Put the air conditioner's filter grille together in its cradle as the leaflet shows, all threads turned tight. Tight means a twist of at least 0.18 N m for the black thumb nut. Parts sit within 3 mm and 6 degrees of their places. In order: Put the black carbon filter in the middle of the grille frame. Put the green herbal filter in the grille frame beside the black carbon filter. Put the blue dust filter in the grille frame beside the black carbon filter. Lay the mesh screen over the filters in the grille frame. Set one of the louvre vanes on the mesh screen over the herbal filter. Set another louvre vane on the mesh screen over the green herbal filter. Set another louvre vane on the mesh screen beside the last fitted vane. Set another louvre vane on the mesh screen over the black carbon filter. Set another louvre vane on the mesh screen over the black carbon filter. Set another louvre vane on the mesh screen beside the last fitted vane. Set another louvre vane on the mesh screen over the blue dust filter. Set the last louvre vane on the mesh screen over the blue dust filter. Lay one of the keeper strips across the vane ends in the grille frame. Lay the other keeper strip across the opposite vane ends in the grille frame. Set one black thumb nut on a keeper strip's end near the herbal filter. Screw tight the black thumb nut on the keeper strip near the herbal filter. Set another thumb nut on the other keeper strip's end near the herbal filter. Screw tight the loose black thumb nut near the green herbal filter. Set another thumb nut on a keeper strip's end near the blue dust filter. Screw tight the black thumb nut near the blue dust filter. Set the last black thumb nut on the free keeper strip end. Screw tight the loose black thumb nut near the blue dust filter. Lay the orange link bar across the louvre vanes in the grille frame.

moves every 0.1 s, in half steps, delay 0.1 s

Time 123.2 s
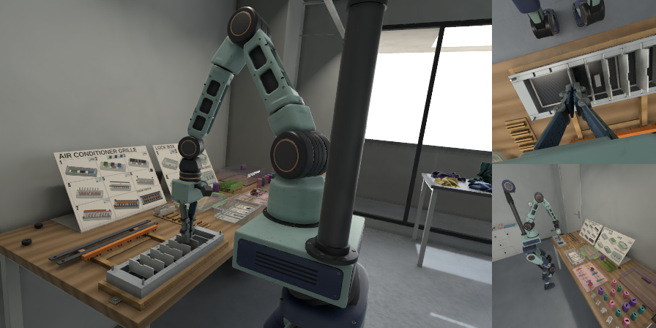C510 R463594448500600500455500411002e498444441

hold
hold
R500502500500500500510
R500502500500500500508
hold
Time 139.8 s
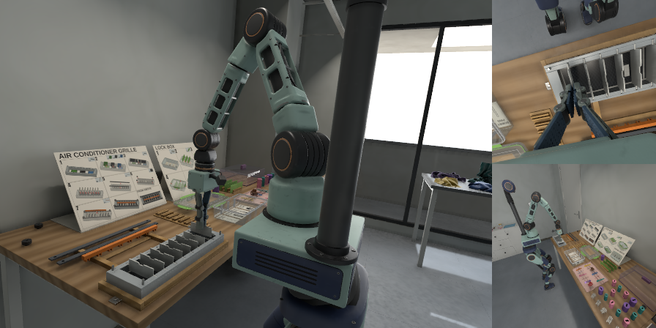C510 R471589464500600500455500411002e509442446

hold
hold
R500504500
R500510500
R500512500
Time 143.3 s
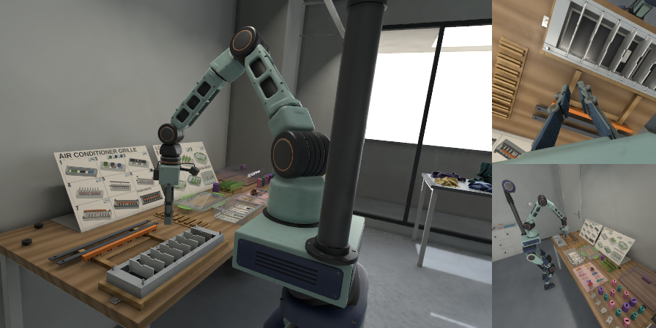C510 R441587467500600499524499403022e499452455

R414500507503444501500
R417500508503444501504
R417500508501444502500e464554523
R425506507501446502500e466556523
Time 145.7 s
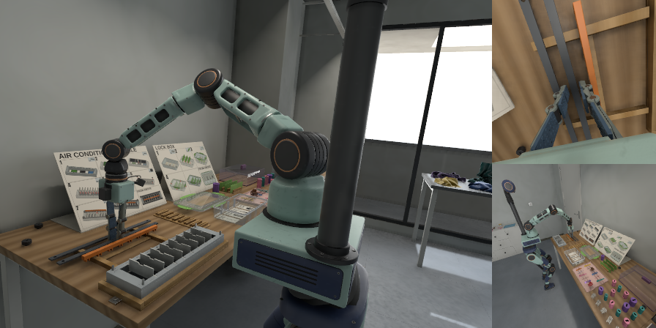C510 R403602458500600500589500455026e474480460

R500500500
hold
hold
hold
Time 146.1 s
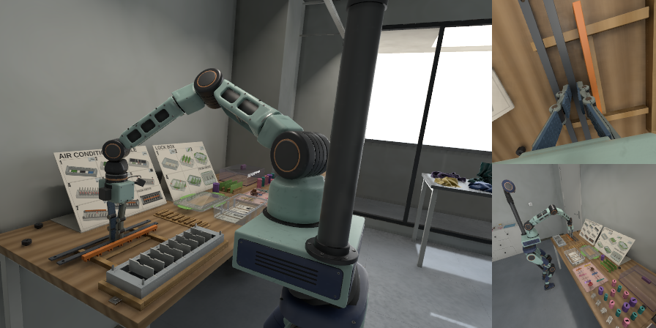C510 R403602458500600500589500455015e474480460

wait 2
R500490500
R500476500
R506452498
R516436496
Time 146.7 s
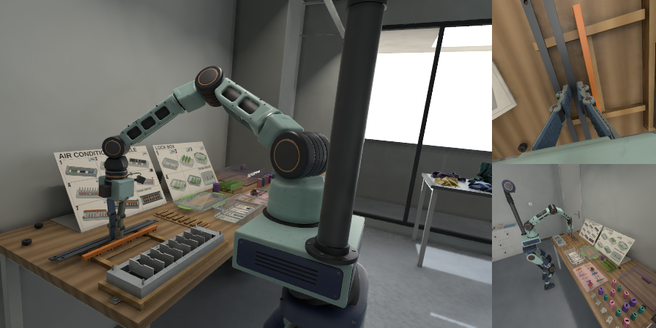C510 R403599458500600500589500455015e475479460

R541438485
R571458473e553438497
R594480465
R608494462
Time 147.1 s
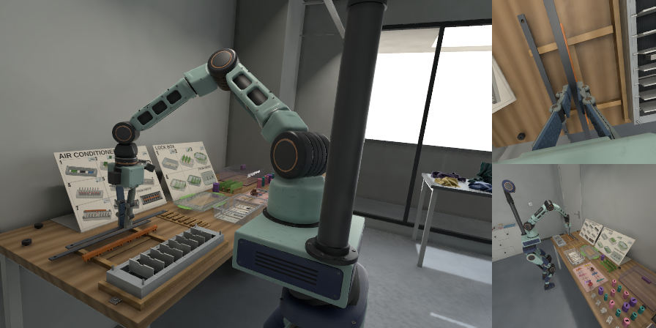C510 R414587453499600501589501455015e484466458

R609500461
R603500462
R587500468498502496500
R568502476
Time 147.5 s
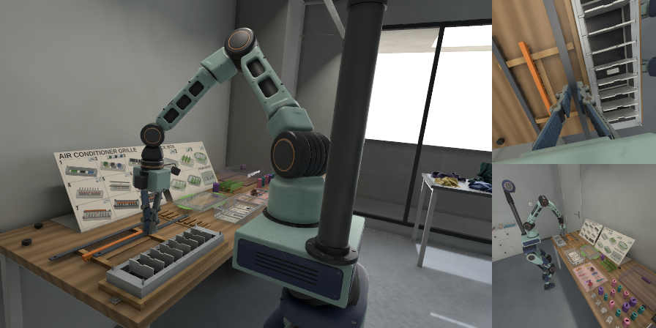C510 R437587445499600501589501455015e495453454

R540510486
R520514492
R507512495
R502504499
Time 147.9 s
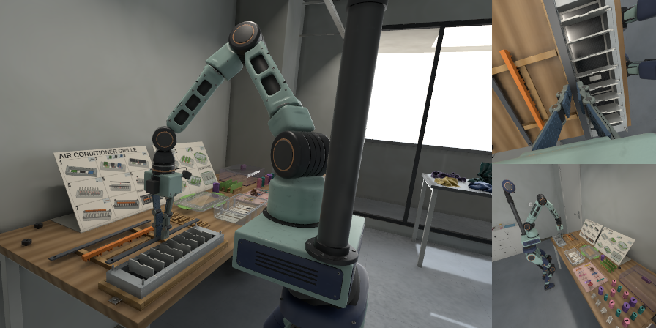C510 R445589441500600500589500454015e498449451

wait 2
R500500500
R500504500502500499500
R503510501502498499500
R500512500
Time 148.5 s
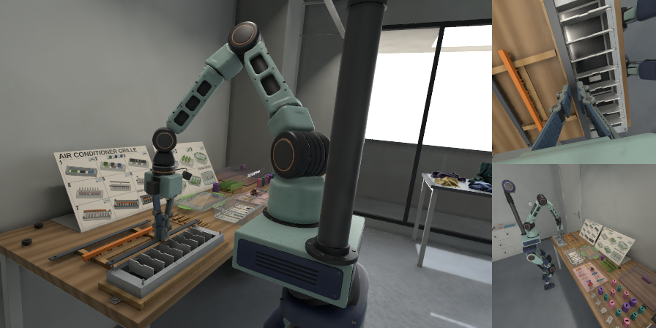C510 R445589442501600501589500454015e497450451

R500512500
R500510500e495508509
R500510500
R500512500
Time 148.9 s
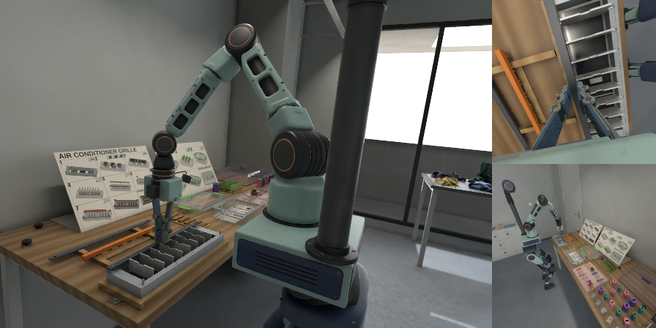C510 R445592442501600501589500455015e496451452

R500510500
R500506500
hold
hold
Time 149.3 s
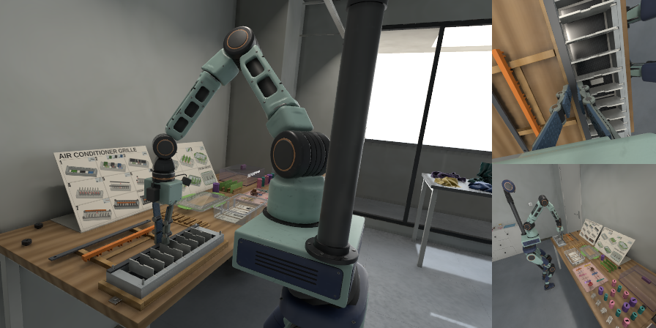C510 R445594442501600501589500455015e495452453

R500500500502500499510
hold
hold
R500500500
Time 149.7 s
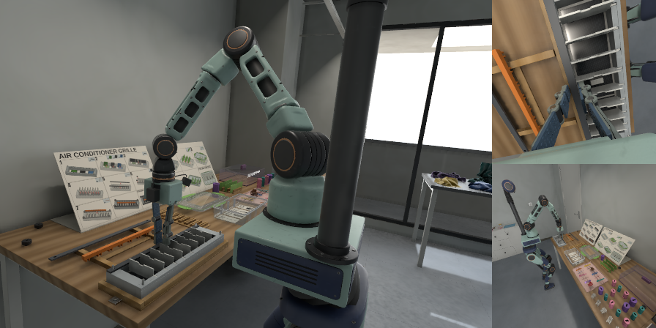C510 R445594442501600501589500455025e494452453

hold
R500492500
R500480500
R493468505
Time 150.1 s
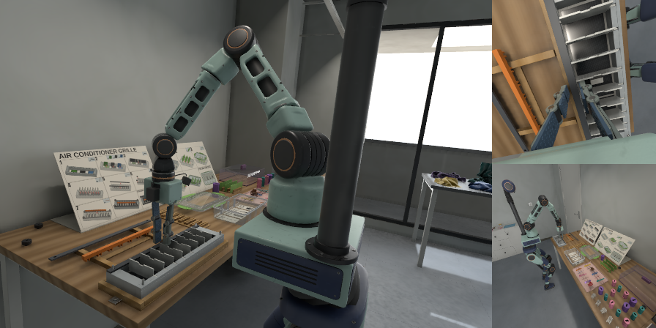C510 R445593442501600501589500455025e495452452

R485462511
R467474525
R447490539
R425500555
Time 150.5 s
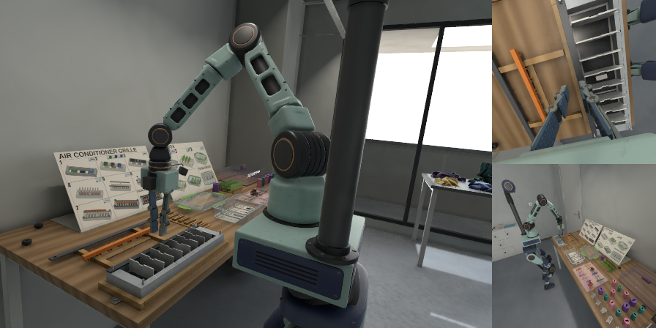C510 R440586445501600501589500455025e498450452

R411500563498502501500
R405500568
R407502567501500502503e461562531
R408500566
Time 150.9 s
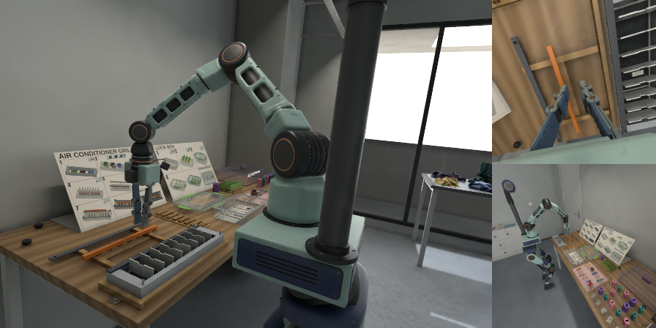C510 R421587460501600500589499454025e491461460

R414500564
R425508553
R443520539501500502500
R466526523
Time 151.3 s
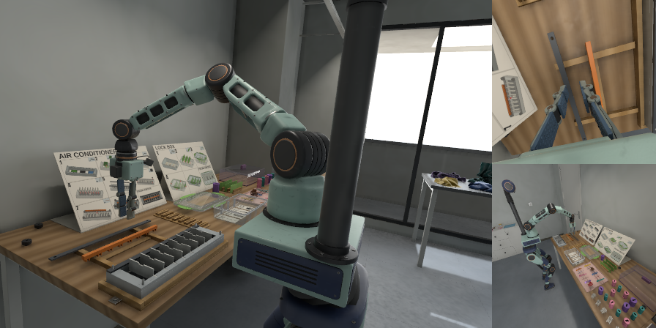C510 R404588472501600500589499455028e482475464

R487526510
R497516503
hold
hold
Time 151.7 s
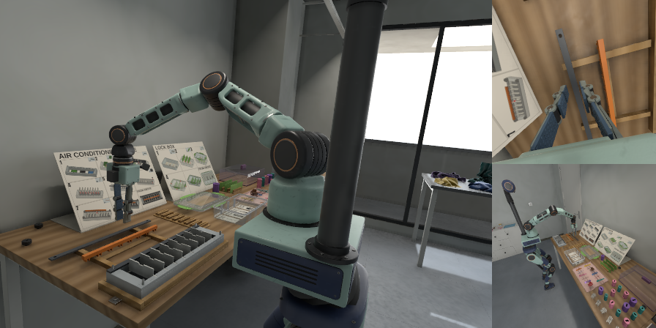C510 R401592474501600500589499455028e478481464

hold
R494504492
R490510482
R485518469
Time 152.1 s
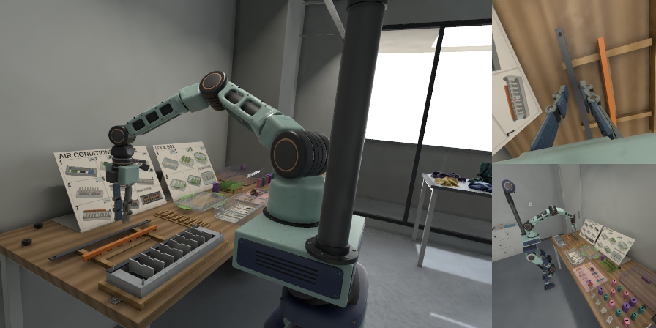C510 R400593473500600500589500455028e478481464

R481524458
R479528455
R480528456
R486524471
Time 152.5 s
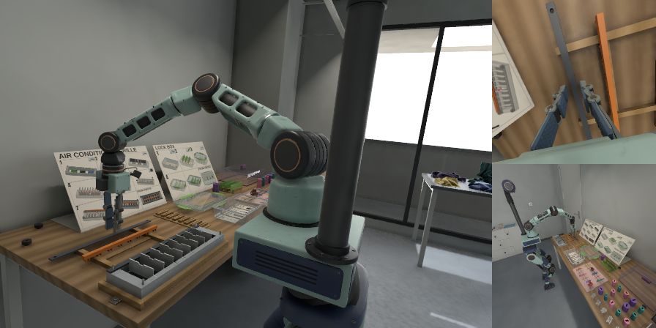C510 R396598465501600500589500455028e473484461

R492520486
R498514496
R500508500
R500502500
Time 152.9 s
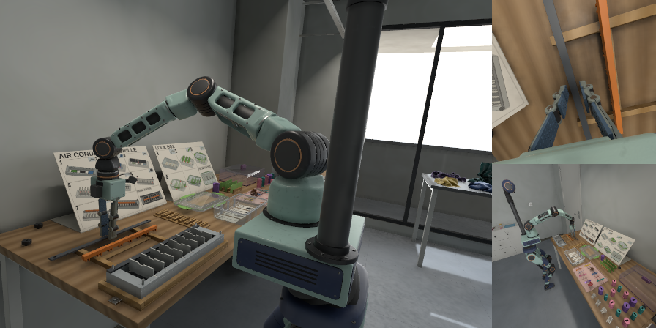C510 R395602462500600500589500455028e470487459

hold
R500500500500500500472
hold
hold
hold
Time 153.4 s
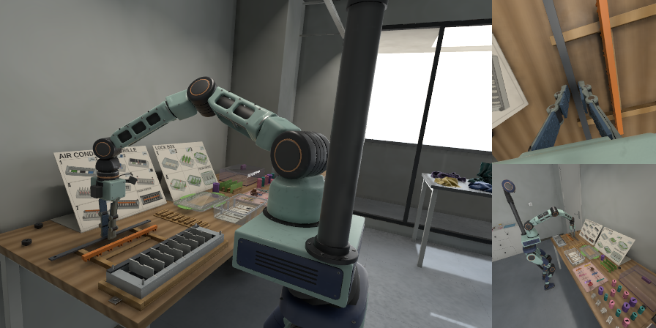C510 R395602462500600500589500455017e470487459

hold
hold
hold
hold
R500488500
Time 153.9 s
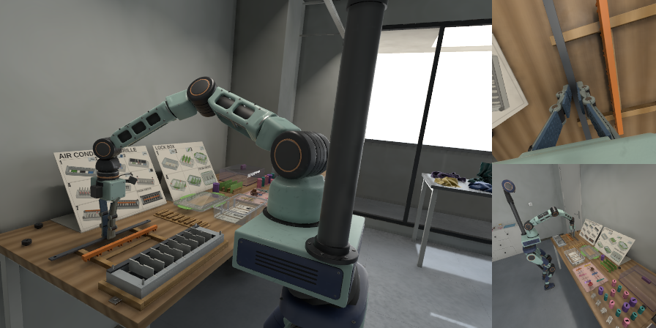C510 R395602462500600500589500455015e470487459

R502470499
R509446496e521468504
R522430491
R554442478
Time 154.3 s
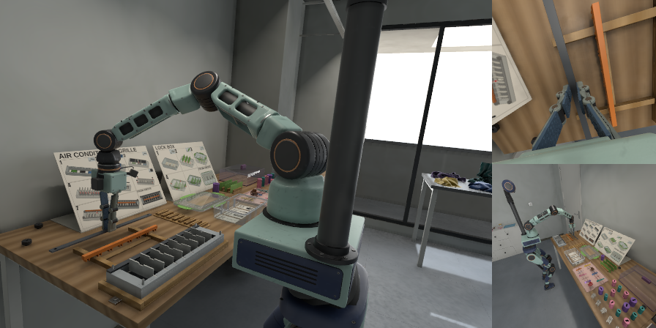C510 R396594461500600501589500455015e472482459

R585464465
R605486456
R616496452
R620500450
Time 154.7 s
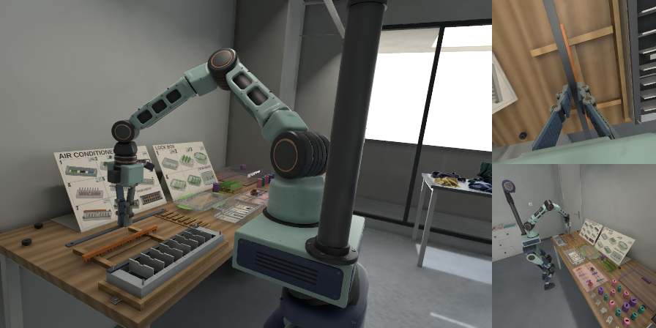C510 R415587453499600501589501455015e484466458

R620500450e557440481
R619502448e555446477
R619502448e550448469
R618500451e547450461
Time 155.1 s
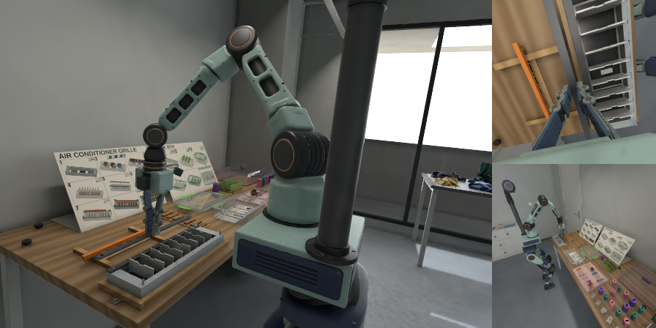C510 R441587442499600501589501454015e496452453

R615500452e543454458
R598502459
R576502469
R548508480
